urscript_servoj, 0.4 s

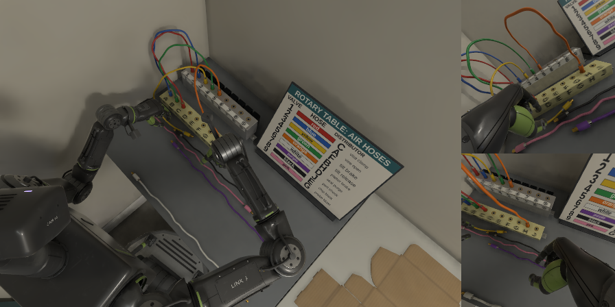R joints 76 33 -69 104 79 -88 92, 450 -40 162, -42 46 -78, 82 -19 -55, 13, tips 15 27 124, 15 66 126, 6 44 74, -10 40 66, -21 39 59. L joints 14 15 2 118 28 -77 0, 511 211 85, 26 -18 -95, -94 18 -29, 8, tips 15 -30 125, 16 -64 126, 6 -43 75, -10 -40 66, -22 -39 59. Torso joints 456. Base. Camera 178 -307 1034, 35 23 -91, 57 -82 1
servoj([1.3302, 0.5809, -1.2119, 1.8075, 1.3784, -1.5302, 1.6015]) # right
rq_move(220) # right
set_thumb([0.015, 0.027, 0.124]) # right
set_index([0.015, 0.066, 0.126]) # right
set_middle([0.006, 0.044, 0.074]) # right
set_ring([-0.010, 0.040, 0.066]) # right
set_little([-0.021, 0.039, 0.059]) # right
servoj([0.2389, 0.2614, 0.0294, 2.0594, 0.4828, -1.3508, 0.0084]) # left
rq_move(233) # left
set_thumb([0.015, -0.030, 0.125]) # left
set_index([0.016, -0.064, 0.126]) # left
set_middle([0.006, -0.043, 0.075]) # left
set_ring([-0.010, -0.040, 0.066]) # left
set_little([-0.022, -0.039, 0.059]) # left
set_torso([0.456])
set_base([0.000, 0.000, 0.0000])

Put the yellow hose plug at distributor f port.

servoj([1.3539, 0.5787, -1.1832, 1.6242, 1.5636, -1.6300, 1.2473]) # right
set_ring([-0.010, 0.040, 0.065]) # right
servoj([0.3425, 0.2561, -0.0226, 1.8880, 0.4379, -1.4273, 0.0403]) # left
set_ring([-0.010, -0.040, 0.067]) # left
set_little([-0.021, -0.039, 0.059]) # left
set_base([0.000, 0.000, 0.0005])
